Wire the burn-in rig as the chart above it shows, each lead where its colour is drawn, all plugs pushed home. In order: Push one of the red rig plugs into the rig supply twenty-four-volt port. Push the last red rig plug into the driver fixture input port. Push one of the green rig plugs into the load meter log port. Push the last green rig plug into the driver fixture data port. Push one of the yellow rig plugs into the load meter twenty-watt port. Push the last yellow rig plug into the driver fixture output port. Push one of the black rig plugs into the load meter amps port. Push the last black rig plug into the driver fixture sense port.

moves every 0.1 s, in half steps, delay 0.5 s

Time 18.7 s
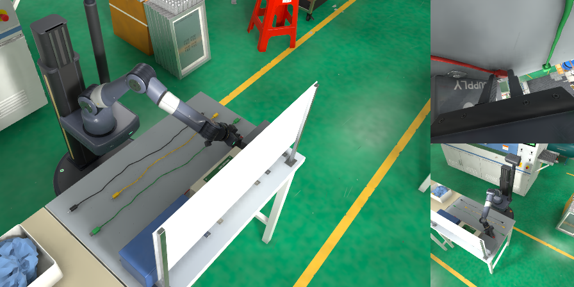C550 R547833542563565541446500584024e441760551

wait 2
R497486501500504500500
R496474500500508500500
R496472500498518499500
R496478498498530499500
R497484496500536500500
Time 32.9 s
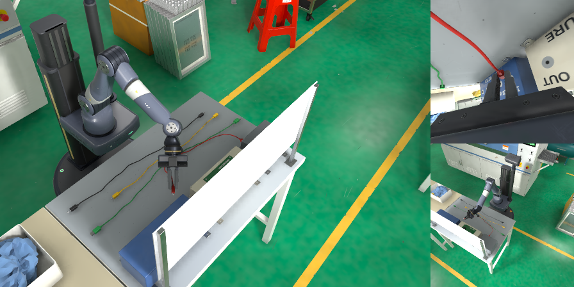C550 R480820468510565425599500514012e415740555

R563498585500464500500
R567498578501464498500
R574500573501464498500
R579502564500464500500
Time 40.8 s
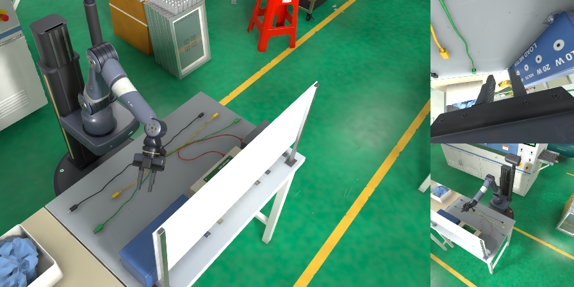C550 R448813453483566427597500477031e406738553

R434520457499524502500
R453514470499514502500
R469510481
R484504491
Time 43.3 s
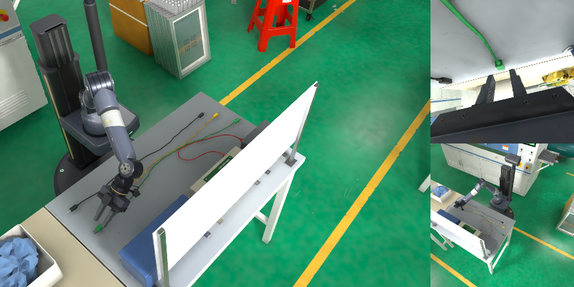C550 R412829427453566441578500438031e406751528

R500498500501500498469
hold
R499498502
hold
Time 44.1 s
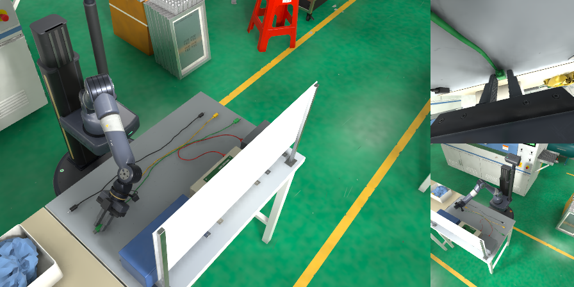C550 R411833426454567441578500438015e406752526

R508470493498482499500
R509474491497470501500
R511474488500464500500
R514478487500464500500
R514480487500462500500
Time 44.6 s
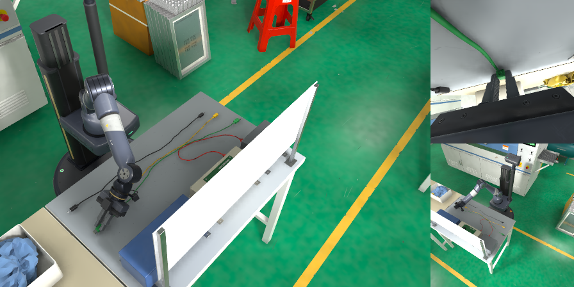C550 R412831426454567441579500439015e406751527

R517484486500462500500
R516486484501464498500
R519488483501464498500
R519490483500464500500
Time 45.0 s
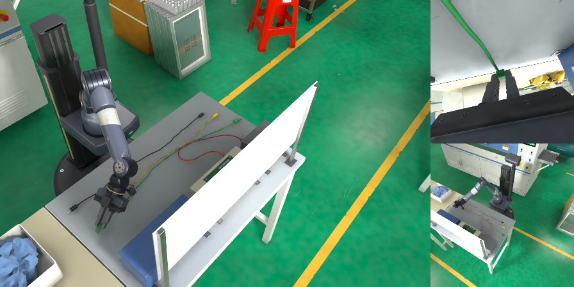C550 R414826424466566433589500455015e403748530

R520492484500462500500
R520494484500462500500
R521494482500462500500
R520498484500462500500
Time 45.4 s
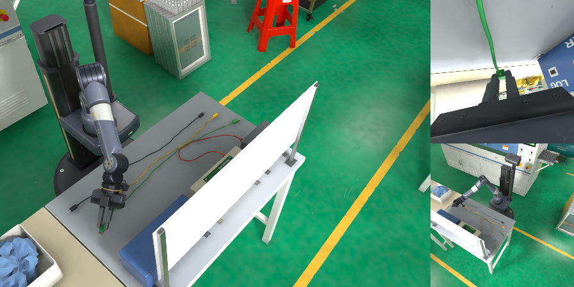C550 R418823420489566426599500485015e397745533

R520496484500462500500
R520496484500462500500
R523498483500462500500
R523498483498462499500
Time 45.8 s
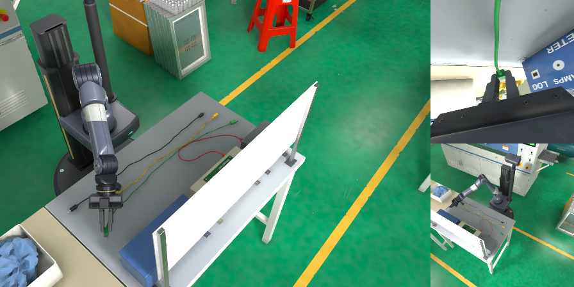C550 R423821416509566426599500512015e394745531

R522498485498462499500
R522498485500464500500
R522500485500464500500
R518500487498468499500
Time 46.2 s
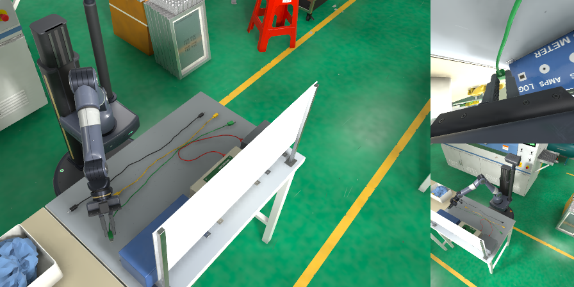C550 R427821412529566431592501539015e392748526

R515500490499472497500
R513500493501482498500
R510502494500490500500
R506500497
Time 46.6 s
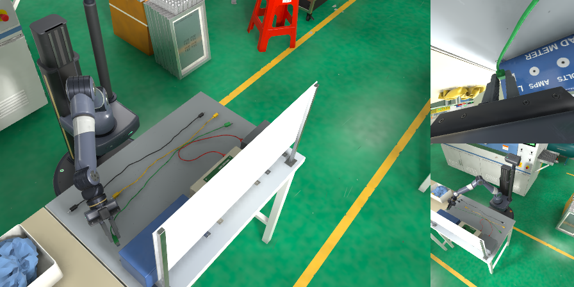C550 R431821408545566440580501560015e390752521

R501500498500498500500
hold
R499498502
hold
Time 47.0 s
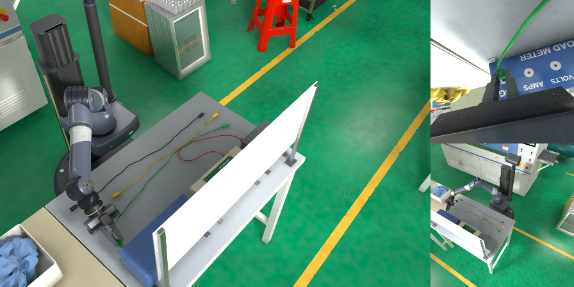C550 R435821405557566450566500575015e390759514

hold
hold
hold
hold
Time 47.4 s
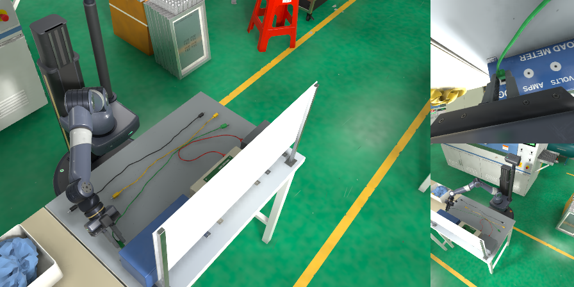C550 R436822405557566451565500576015e390759513

R500498500
R500496496
R501496494
R501496494
R504496493
R507496495
R509498496
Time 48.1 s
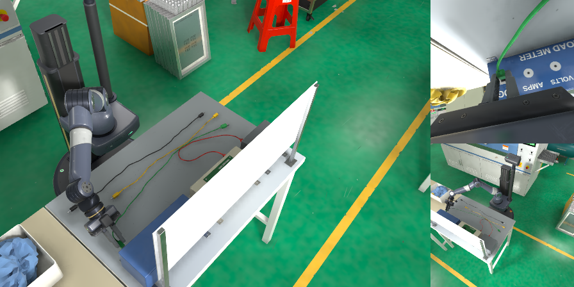C550 R436821405557566451565500576015e390760513

R507498495
R506500494
R507500495
R508500493
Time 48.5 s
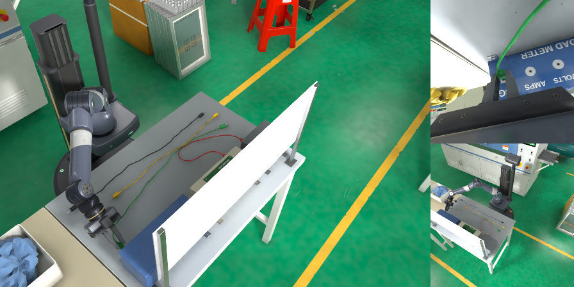C550 R436821403557566451565500576015e390761512

R511500492
R512500491
R513500489
R516500488
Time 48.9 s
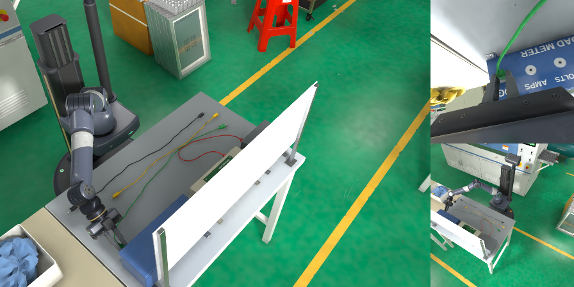C550 R438821402557566452564500576015e391763511

R517500486
hold
hold
R506500494
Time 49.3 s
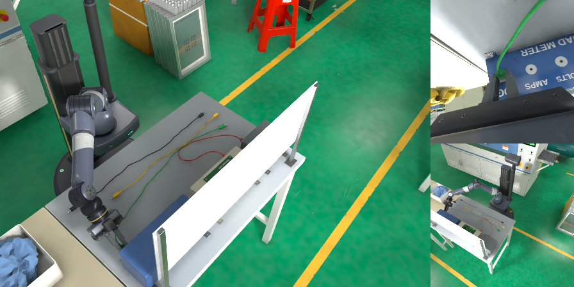C550 R439821401557567452564500576015e392764510

R501500498
R499500502
R498500504
hold
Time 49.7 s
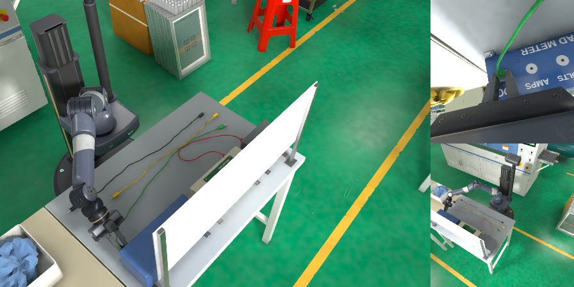C550 R440821400557567452564500577015e392765509

hold
R498498504500500500516
hold
hold
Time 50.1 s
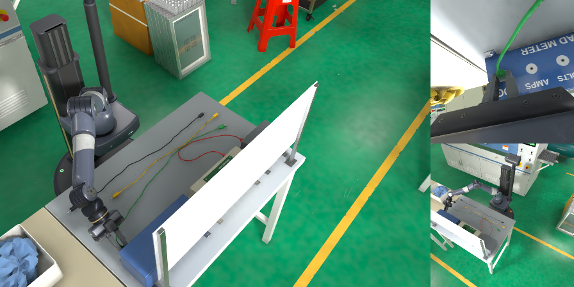C550 R440821400557566451565500576015e392764510

R499498502
hold
hold
R494478506
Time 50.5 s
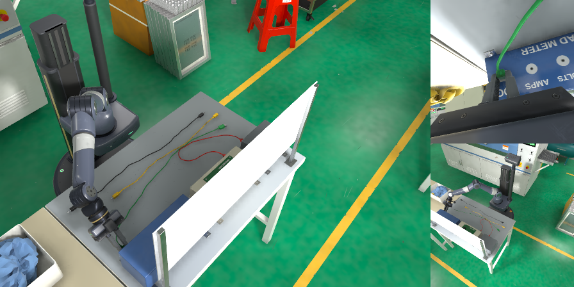C550 R440821400557566451565500576016e392764510

R491460516500496500500
R504454548500488500500
R526462578501482498500
R541472595500478500500
R548484599500476500500
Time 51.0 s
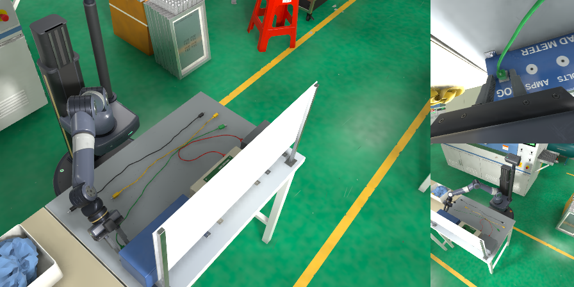C550 R439821400557566451565500576031e391763511

R549490598500476500500
R551492599500476500500
R551494599500476500500
R552494597502476501500
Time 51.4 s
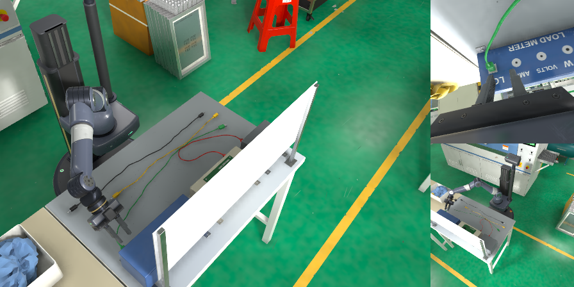C550 R442812412562565457557500582031e391753520

R552496597502476501500
R552496597501476498500
R552498597501476498500
R553498595500476500500
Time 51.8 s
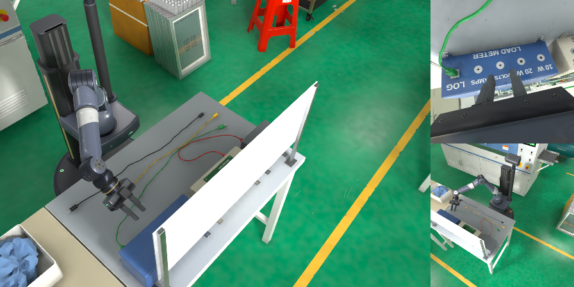C550 R452811431568565467544501590031e393747528

R555498596500476500500
R552500597502478501500
R550502596502478501500
R550500596500476500500
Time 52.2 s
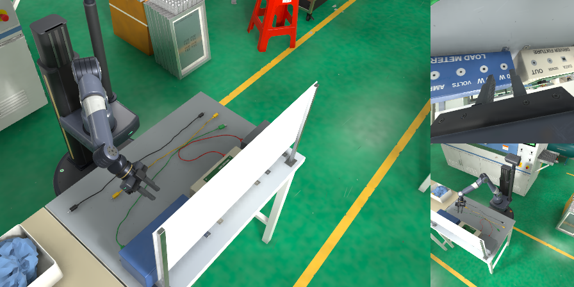C550 R464810452573566479527500596031e395741538

R552502597500476500500
R551504594500476500500
R551506594501476498500
R550506596501476498500
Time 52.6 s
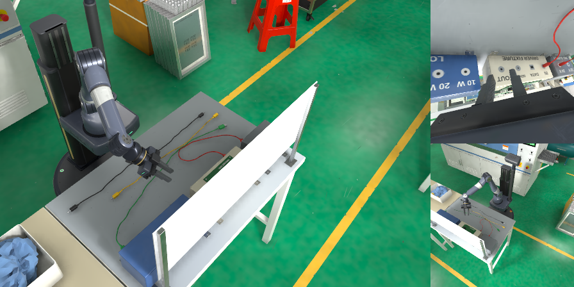C550 R477810476575566494508500600031e397737548

R548506595500478500500
R548508595500478500500
R548510595502478501500
R548512595502476501500
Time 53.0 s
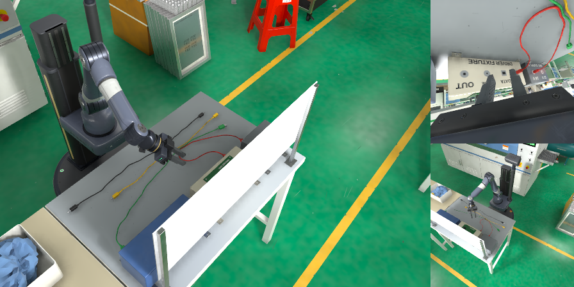C550 R489811496575566507490500600031e400736554

R548514592500476500500
R548516592501478498500
R547516594501478498500
R546518591500478500500
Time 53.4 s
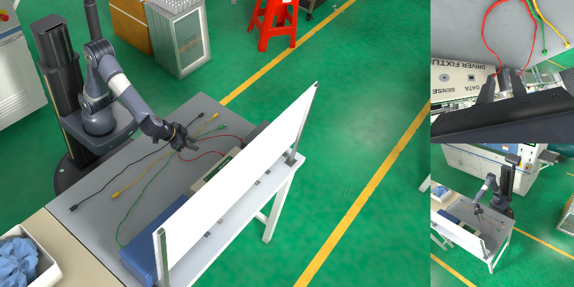C550 R499813515573566518476501597031e403735557

R540518581500482500500
R532516566500486500500
R521512548
R515506531
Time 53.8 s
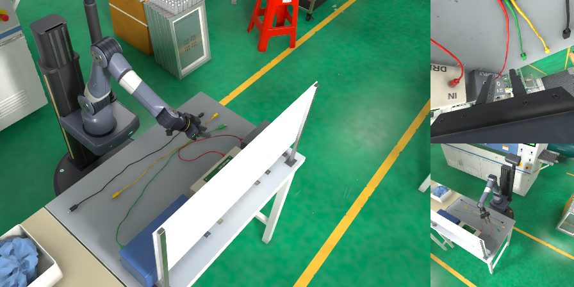C550 R511817538568566532458500591031e411737560

R507502517
hold
hold
hold
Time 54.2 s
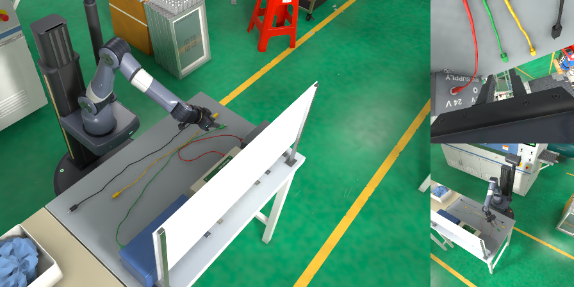C550 R520821554563567540447500585031e418739563

hold
hold
R497498496
hold
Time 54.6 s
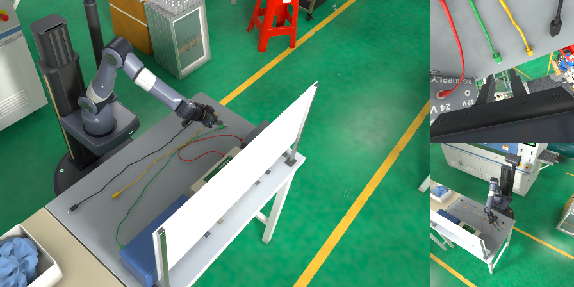C550 R522822558563566540447500585031e418740564

hold
R497498501
hold
R500500500
R505508503
R510520508
R515534510
R516542509500502500500
R511538506
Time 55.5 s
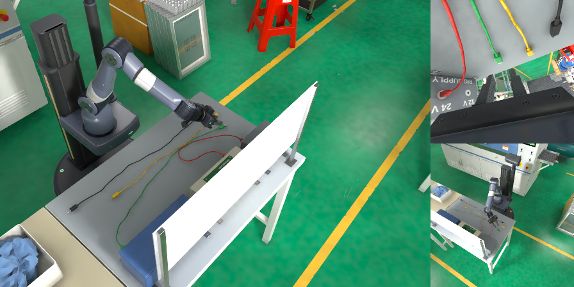C550 R521821557563566540447500585031e418740563

R504526505
R501516503
R499506502
hold
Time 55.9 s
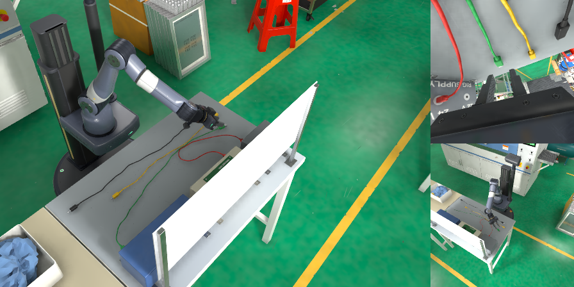C550 R524827559563567540447500585031e423742563

R498500499
R498500499501500498469
hold
R498498499500500500500
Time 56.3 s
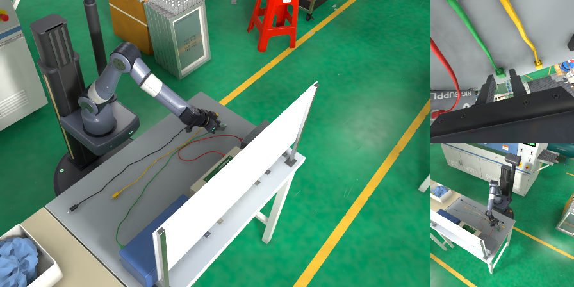C550 R526833560563567539447500585031e426744562

hold
hold
R497498501
hold
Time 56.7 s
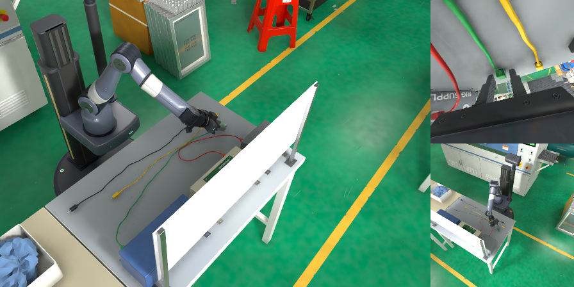C550 R526833560564566540447500585022e426744562

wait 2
R495482493500502500500
R493464485500508500500
R488448473500520500500
R485444465500530500500
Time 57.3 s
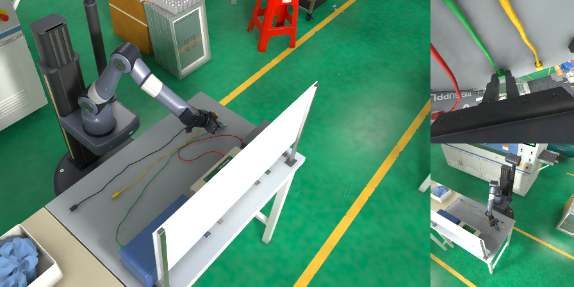C550 R526833560564566539447500585015e426744562

R482446454498536499500
R480452446500538500500
R475460441500536500500
R475468438500536500500
R474476435500538500500
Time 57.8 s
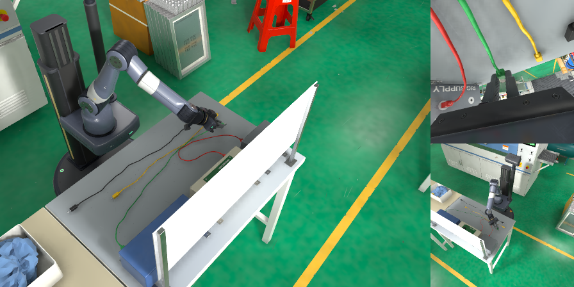C550 R524825555567566533457500590015e418739564

R471484432499538502500
R471490432497536501500
R472494430498536499500
R475496429500538500500
